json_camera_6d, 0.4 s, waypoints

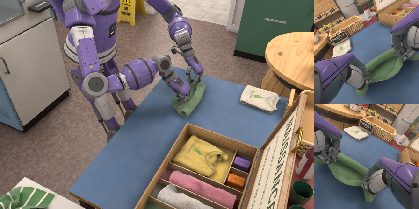R 107 -29 1313, -5 61 79, 92 34 -20, 0, tips 19 44 122, 20 60 126, 4 53 124, -12 51 121. L 168 -109 1403, -18 78 60, -85 -44 31, 0, tips 18 -45 122, 22 -57 127, 3 -53 123, -12 -45 119. Base. Camera 1699, 0 -75 -66
{"right": {"position": [0.107, -0.029, 1.313], "rotation": [0.385, -0.717, 0.581, 0.921, 0.336, -0.196], "gripper": 0.000, "thumb": [0.019, 0.044, 0.122], "index": [0.020, 0.060, 0.126], "middle": [0.004, 0.053, 0.124], "ring": [-0.012, 0.051, 0.121]}, "left": {"position": [0.168, -0.109, 1.403], "rotation": [-0.502, 0.448, -0.740, -0.845, -0.435, 0.310], "gripper": 0.000, "thumb": [0.018, -0.045, 0.122], "index": [0.022, -0.057, 0.127], "middle": [0.003, -0.053, 0.123], "ring": [-0.012, -0.045, 0.119]}, "base": [0.000, 0.000, 0.000]}

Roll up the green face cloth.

{"right": {"position": [0.122, -0.031, 1.301], "rotation": [0.406, -0.709, 0.577, 0.896, 0.434, -0.097], "gripper": 0.000, "thumb": [0.017, 0.058, 0.116], "index": [0.020, 0.045, 0.120], "middle": [0.004, 0.050, 0.122], "ring": [-0.013, 0.052, 0.122]}, "left": {"position": [0.182, -0.112, 1.392], "rotation": [-0.483, 0.462, -0.744, -0.823, -0.530, 0.206], "gripper": 0.000, "thumb": [0.021, -0.079, 0.100], "index": [0.019, -0.028, 0.112], "middle": [0.004, -0.045, 0.119], "ring": [-0.011, -0.045, 0.118]}, "base": [0.000, 0.000, 0.000]}
